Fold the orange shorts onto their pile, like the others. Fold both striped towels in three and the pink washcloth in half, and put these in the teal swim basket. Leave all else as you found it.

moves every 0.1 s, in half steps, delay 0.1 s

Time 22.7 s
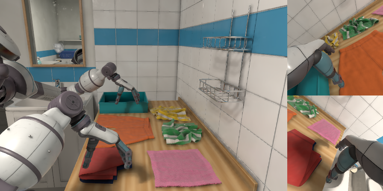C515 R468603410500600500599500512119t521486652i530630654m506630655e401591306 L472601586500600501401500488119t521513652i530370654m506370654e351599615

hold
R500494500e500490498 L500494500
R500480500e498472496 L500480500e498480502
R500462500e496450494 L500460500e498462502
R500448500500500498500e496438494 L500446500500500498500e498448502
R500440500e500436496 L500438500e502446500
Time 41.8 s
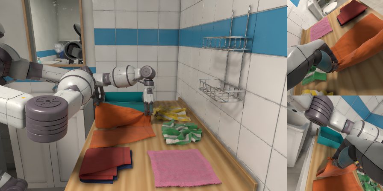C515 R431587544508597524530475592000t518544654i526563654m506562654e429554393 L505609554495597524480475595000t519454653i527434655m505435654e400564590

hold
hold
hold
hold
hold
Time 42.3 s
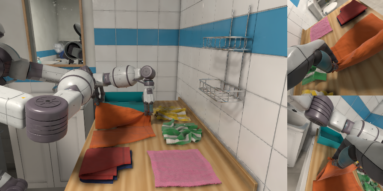C515 R431587544508597524530475592000t518544654i526563654m506562654e429554393 L505609554495597524480475595000t519454653i527434655m505435654e400564590

hold
hold
hold
hold
hold
hold
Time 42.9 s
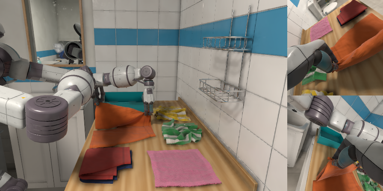C515 R431587544508597524530475592000t518544654i526563654m506562654e429554393 L505609554495597524480475595000t519454653i527434655m505435653e400564590

hold
hold
R500500498
R501500484502500498500 L502500494
R503500470504500498500 L503500486502502500500
R504500456504500498500 L503500476504502500500e508492490
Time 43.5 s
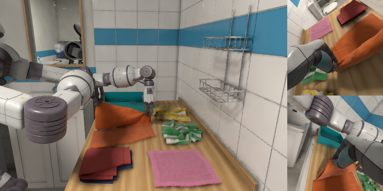C515 R431587543508597524530474592000t518544654i526563654m506562654e428555392 L505609553495597524480475595000t519454653i527434655m505435653e401564590

R504500448506500498500 L503498472
R505502442506500498500 L503498472504500502500
R507508438506500498500 L503500472506500502500
R507508436506500498500 L503500468506500502500
R507510434506500498500 L504502466506500500500
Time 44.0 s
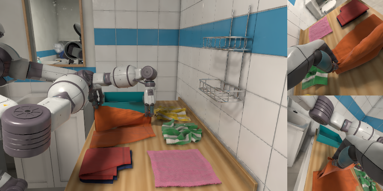C515 R433588529510595529529469590000t518544654i526563654m506562654e422556377 L506608547494596528481471594000t519454653i527434655m505435653e403563586

R507516432506500498500 L504506464506500500500
R507524430508500498500 L506510466508500500500
R507536430508500498500 L505516468508500502500t505471489
R507542432508498498500 L505520468508502502500
R507548438506498498500 L505522470508502502500
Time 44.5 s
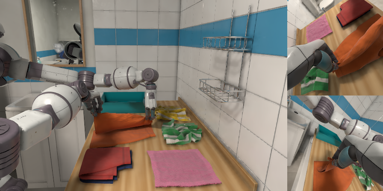C515 R435593513512593536528462588000t518544654i526563654m506562654e411560358 L507611538493594534481465592000t519454653i527434655m505435653e406563580

R506548444506500498500 L505522472506500500500
R504552450506500498500 L505524476506500500500
R504554456508500498500e462500456 L503526480508500500500
R504556464508500498500e474488465 L503526482508500502500
R503554470506500498500e481486473 L503526486506500500500
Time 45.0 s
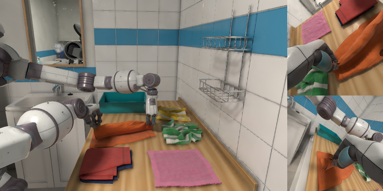C515 R436606500513590542527456586000t518544654i526563654m506562654e399562344 L508617532492591540482459590000t519454654i527434655m505435653e409564574

R501554476506500498500e487490483 L502524490506500500500
R501550482e490494490 L502524492506500500500
R501548488504500498500e494500494 L502522494506500502500
R500544490504500500500 L502522496
R500540492504500500500 L502520498504502500500
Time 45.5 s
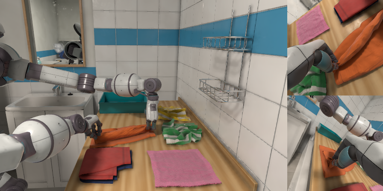C515 R437618495515587546526451584000t518544654i526563654m506562654e396560340 L508622530490589544482455587000t519454654i527434655m505435653e410565570

R500530496 L502516500
R498518500502500500500
L500504502502500500500
hold
hold
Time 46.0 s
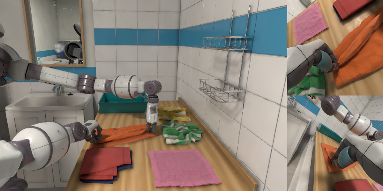C515 R437623495515586548526449582000t518544654i526563654m506562654e394563340 L508625529490588546482453586000t519454654i527434655m505435653e410566568

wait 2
R500492508 L500496506
R499482518 L499490512498500500500
R497472526 L499486516
R497466532 L497484518498500500500
R496462538 L497482518496502500500e495488520
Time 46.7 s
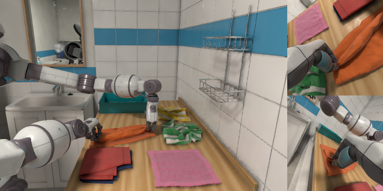C515 R437621497515586548526450582000t518544654i526563654m506562654e396564341 L508624531490589545482454587000t519454654i527434655m505435653e410566570

R496458542 L499480520
R496458544 L499478522496500498500
R496458548 L497480522
R496458550498500498500 L497480524496500500500
R494458552 L497480524496500500500
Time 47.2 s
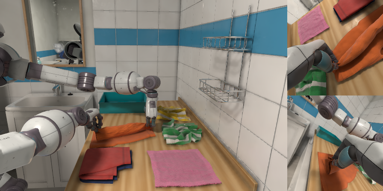C515 R436611507514587548526450583000t518544654i526563654m506562654e401565348 L508619536491590543482456588000t519454654i527434655m505435653e408564575

R494460554 L497480524496500500500
R496462554500500500500 L497482524
R494464556 L497484524496500500500
R494468556498500500500 L497486524
R494472556 L497488524496500500500
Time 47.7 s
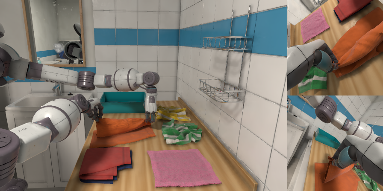C515 R434601521515587547525451583000t518544654i526563654m506562654e409567359 L507614541492591540482459589000t519454654i527434655m505435653e407562579

R494472554 L497488522
R496474550498500500500 L497490522498500500500
R496478548 L497490518498500500500
R496482544 L497492518
R494486540e520498541 L499494516498500500500
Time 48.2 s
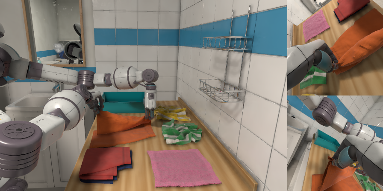C515 R433594534514588545525453584000t518544654i526563654m506562654e417567373 L506612547492592538481461590000t519454654i527434655m505435653e405562583

R495488532500502500500 L499494514
R495490528 L500494510498500500500
R497494516
R500496506500500500500
hold
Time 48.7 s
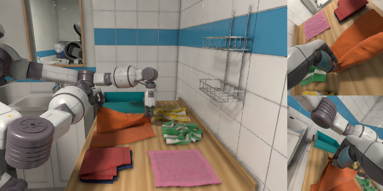C515 R432592542515588545526453584000t518544654i526563654m506562654e421567381 L506610550492593537481463591000t519454654i527434655m505435653e404561584

hold
hold
hold
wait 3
R498498510 L498498506498500498500
R495494520498500500500 L497496512
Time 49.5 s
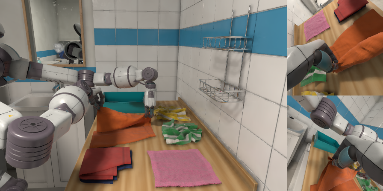C515 R432592542515588545526453584000t518544654i526563654m506562654e421567381 L506610550492593537481462591000t519454654i527434655m505435653e404561584

R495492528 L497496518496500498500
R495490528 L497496516
R495494526498500502500 L497496516496500500500
R495492522 L497496514
R497494520 L499496514498500500500
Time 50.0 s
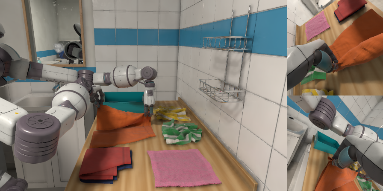C515 R431590547514589544526454585000t518544654i526563654m506562654e424567387 L505609553493594534481465592000t519453653i527434655m505435653e403562587

R497496518498500500500 L497496512496500498500
R497496514 L500496510
R495496512498498502500 L498498508496500500500
L500500504496500500500
hold
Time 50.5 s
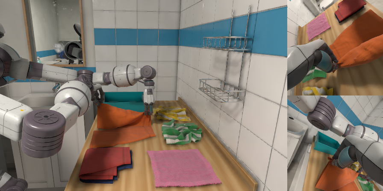C515 R430589552513590542526456586000t518544654i526563654m506562654e425565392 L505609556494595532480468593000t519453653i527434655m505435653e401562589

R500504494 L500502498
R501506486502500498500 L500502494502500500500
R501510476 L500504490
R501512470 L501504488504500500500e504494496
R504514466502500500500 L501506486
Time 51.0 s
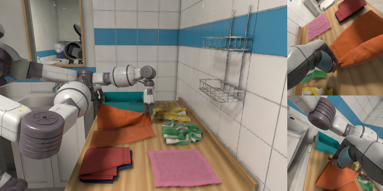C515 R430590549513589543526455586000t518544654i526563654m506562654e424566389 L505609555494595531480468593000t519453653i527434655m505435653e401563589

R504516464 L503506486
R504518466504500500500 L503508486502500502500
R503516468 L503508486504500502500
R503518470 L503508484506500500500
R503518470 L501508484506500500500
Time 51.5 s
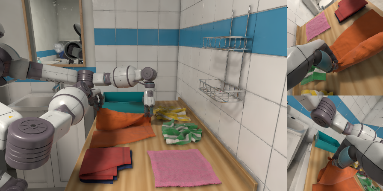C515 R431594541514588545526453584000t518544654i526563654m506562654e420568380 L506611552493594533480466592000t519453653i527434655m505435653e403562587

R503520472502500500500 L501508484506500500500
R505520472 L503508484
R503520472502500498500 L503510482504500502500
R503520472 L503510484506500502500
R503522474502500500500 L503510484
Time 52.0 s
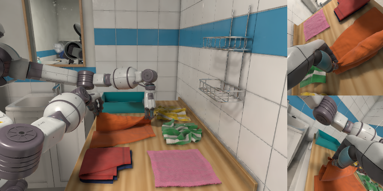C515 R432599534514588546525452584000t518544654i526563654m506562654e416570372 L506613548492592537481462590000t519453654i527434655m505435653e404563584

R503522474 L503510486504500500500
R503520476 L501510484504500500500
R501520478 L501510484504500500500
R503518478502500500500 L503508486504500500500
R501518480 L503508488
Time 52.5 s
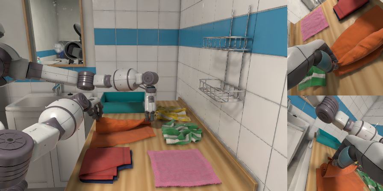C515 R432604528514587547525451583000t518544654i526563654m506562654e412572366 L506615544492591541481458589000t519454654i527434655m505435653e406563581

R503510488 L502504492502500500500
R500504496 L500502498
hold
hold
hold
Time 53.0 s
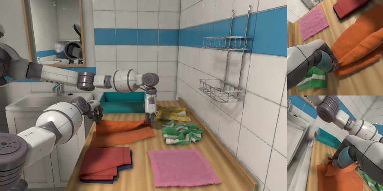C515 R433606525514587548525450583000t518544654i526563654m506562654e410572363 L507617543492590543481457588000t519454654i527434655m505435653e406563579

hold
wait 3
R500506492500500498500 L500504496502500502500
R503512482 L500506490504500502500
R503518472502500498500 L503508484506502502500
R503520468504500500500 L503508480506502500500
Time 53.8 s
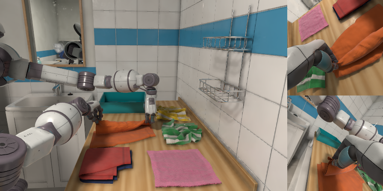C515 R433607524515587548525450583000t518544654i526563654m506562654e409573362 L507617542491590543481456588000t519454654i527434655m505435653e407563578

R504524464504500500500 L503510478506500500500
R504524462504500500500 L501512478506500500500
R504526460504500498500 L503512476508500502500
R504528458 L503514476508500502500
R506528456502500498500 L503512476508500502500
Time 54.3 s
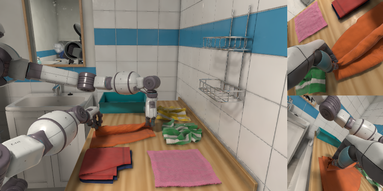C515 R434613515516585550525447581000t518544654i526563654m506562654e402573353 L507620537490587548482451585000t519454654i527434655m505435653e409564573

R506526458504500498500 L501512478506500502500
R504524462 L501512478506500502500
R502522466502500500500 L503512480506500500500
R503518472502500500500 L503510482506500500500
R501516478 L503506488
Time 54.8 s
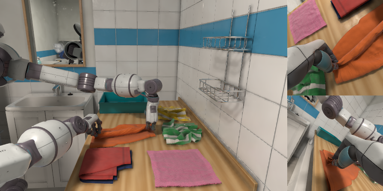C515 R435619505517583553524445580000t518544654i526563654m506562654e396572345 L508623532488584553483446582000t519454654i527434655m505435653e411564567

R501510486 L500504494
hold
hold
hold
hold
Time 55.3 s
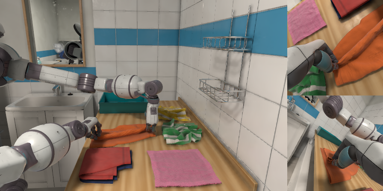C515 R435621502517583553524444579000t518544654i526563654m506562654e394572343 L508624530488583555483444581000t519454654i527434655m505435653e412564565

R500500496t506528490i503484494m500495497 L500500498t505475491i502515494m501505498
R500500494t504514495i503496498m500504499 L502498496t503489495i502504497m501497499
R500500492t503498499i502512500m500516501 L502498494t502505499i501490500m501488501
R500500494t502491499i502516500m500514500 L502498492t501512500i500487500m500486501
R500502492t502488500i502518500m500515500 L500500494t501514501i500486500m500487501e504494498
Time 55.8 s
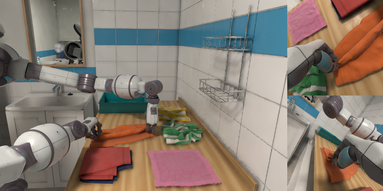C515 R435621501517583553524444580001t520546653i528566655m506568654e394571343 L508624529488583554483444581002t521453652i530431654m506430653e412564565

R500502492i501510500m500507500 L500500494t500509500i500492500m500494500e504494498
R502500492t500497501i500503500 L500500496t500502500i500498500e504494498
R502500494i500499500 L500502494m500501500
R500500494t500501500 L500500494
R500502492 L500500494
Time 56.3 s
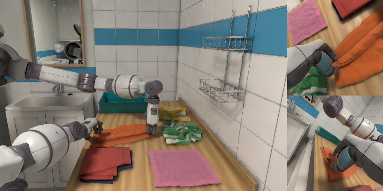C515 R435621500517583553524444579027t521534654i530582655m506581654e393569341 L508624528488583555483444581026t522465653i530419654m506419654e413562564

R500500492 L500500494
R500502492 L502500494
R500502494 L502500494
R500502494
R500500496 L500500498
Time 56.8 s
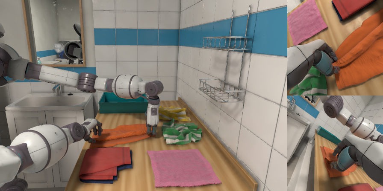C515 R435622498517583553524444580026t522535653i530581655m506581654e392568340 L508624526488583554483444581025t522465653i530419654m506419654e413562563

hold
hold
hold
R500492500 L500492500
R500486500498500500500 L500486500498500500500
R502480502496500502500 L498478502494500500500
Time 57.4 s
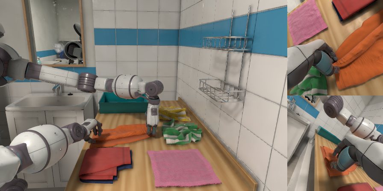C515 R435621497517583553524444580026t522535653i530581655m506581654e392568340 L508623526488583555483444581025t522465653i530419654m506419654e413562563

R502478502494500502500 L498478504494500500500
R502476504492500502500 L498476504492500498500
R502476504492500504500 L498476502492500498500
R504480504492500504500e524464509 L496480504492500498500
R506484506492500504500e524466511 L494486508492500498500
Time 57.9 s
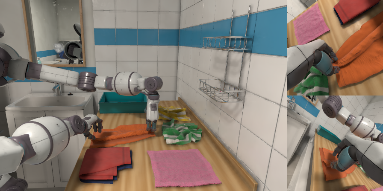C515 R436616498515586549525449582026t522535653i530581655m506581654e396561341 L508618526489586550482449584025t522465653i530419654m506419654e412561566

R505492516490500504500e531472523 L491494514488500497500
R507494528486500503500 L491496522484500497500
R508500546484500505500 L486502537484500497500
R509500562484500505500 L482502547484500497500
R509500570484500505500 L482500555484500497500
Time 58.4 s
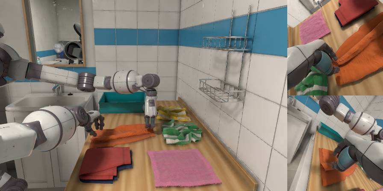C515 R437614502512591540527458587026t522535653i530581655m506581654e404555347 L506616530492591541481459589025t522465653i530419654m506419654e408564575

R507500570484500503500 L482502553482500497500
R507502558484502503500 L484502545484500497500
R506504544486502503500 L486506533486500497500
R509508530490500504500 L491510524490500498500
R507514522494500502500 L493514516492500500500
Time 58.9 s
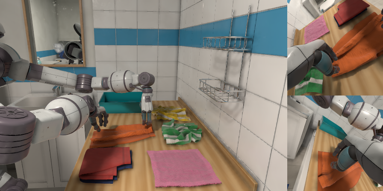C515 R439615517509596527529472592026t522535653i530581655m506581654e418553366 L502617542494596528480471594025t522465653i530419654m506419654e400569587

R505520518496500502500 L493520514494500500500
R503522514496500502500 L495520512496500500500e489506512
R503522512496500502500 L496522508496500500500
R504522508496500500500 L498522506496500500500
R502520504496500500500 L498522504496500498500
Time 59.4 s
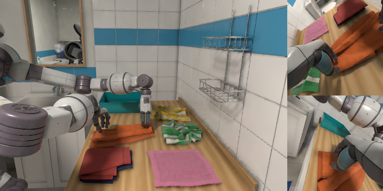C515 R440620522506597522529477593026t522535653i530581655m506581654e421554372 L500621545495597523480476595025t522465653i530419654m506419654e397572590

R502518502 L500516504
R500510500498500500500 L498508502498500500500
R500504500 L500502500
hold
hold
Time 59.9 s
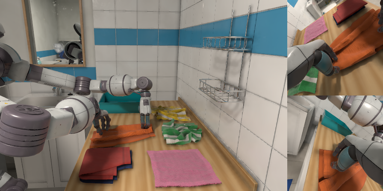C515 R441623522507598520529479593026t522535653i530581655m506581654e422555374 L500624545495598521480479596025t522465653i530419654m506419654e396574591

hold
R500500496 L500500496
R502502490 L500500492
R503502486498500502500 L503502488498500500500
R503504484 L503502486
R505502484 L503502484498500498500
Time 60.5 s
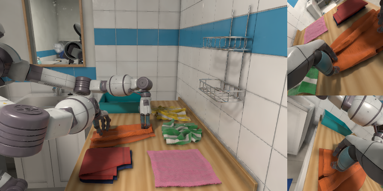C515 R441624521506598520529479593026t522535653i530581655m506581654e421554373 L500625544495598520480479596025t522465653i530419654m506419654e396574590

R505504482498500500500 L503502482498500498500
R505502478e498480490 L503502480
R505504476496500502500e498482490 L503502478496500500500
R507502476e497484486 L505500478
R507502476498500502500 L505500476
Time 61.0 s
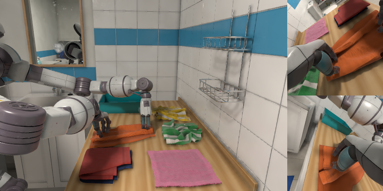C515 R442624516506598518529481594026t522535653i530581655m506581654e420551370 L501625539496598518480481596025t522465653i530419654m506420654e397575588

R507500474498500500500 L505500476498500498500
R505500472 L505500476
R505498472498500502500 L505500476498500500500
R507498474498500502500 L505498472498500500500
R507500474 L505500472498500500500
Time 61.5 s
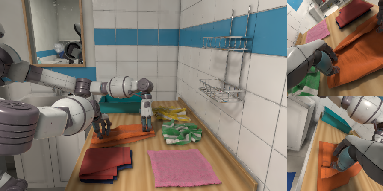C515 R443624509505599516529483594026t522535653i530581655m506581654e418549365 L502625533497599517480483596025t522465653i530419654m506420654e399576585

R507500474498500500500 L505500476
R507498474498500500500 L505498476498500500500
R507498476 L505498476
R505500476498500502500 L505498476
R505498478 L507498480498500500500e506494490
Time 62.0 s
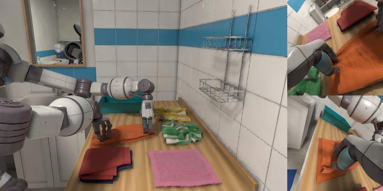C515 R445624503505599515529484594025t522535653i530581655m506581654e416546361 L504625527497599515480485597025t522465653i530419654m506420654e400576581

R505496480498500500500 L505498482
R505498484 L505498484
R505500486 L503498484
R505498488 L505498488
R502498492 L502500492
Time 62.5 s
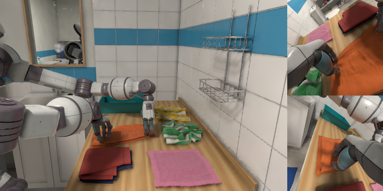C515 R446624498504599514529485594025t522535653i530581655m506581654e415544358 L505624522497599514480486597025t522465653i530419654m506420654e402575579

L500500496
hold
hold
hold
R500494498498502502500t500496500i500504500m500503500 L500494502498498498500t500504500i500496500m500496500
